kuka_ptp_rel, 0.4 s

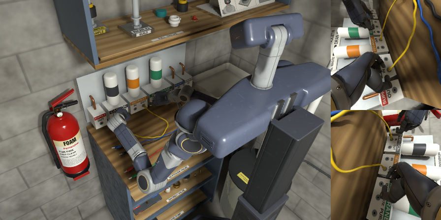R joints 7 30 -40 77 8 -44 -47, 635 -29 108, 67 -28 -68, 39 92 1, 14, tips 17 27 106, 17 67 108, 6 43 74, -10 40 66, -22 40 59. L joints 43 30 -44 77 53 -51 -100, 634 240 106, 70 20 -68, -28 96 0, 13, tips 17 -27 106, 17 -67 108, 6 -43 74, -10 -40 65, -22 -39 59. Torso joints 717. Base. Camera -329 622 1040, 62 -45 -65, -58 -82 1

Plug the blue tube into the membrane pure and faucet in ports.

R: PTP_REL {A1 3.03, A2 -9.79, A3 4.64, A4 11.88, A5 -17.27, A6 -8.06, A7 11.65}
R: GRIP(13.8)
L: PTP_REL {A1 2.92, A2 -9.40, A3 1.37, A4 10.95, A5 -17.98, A6 0.88, A7 14.89}
L: GRIP(13.1)
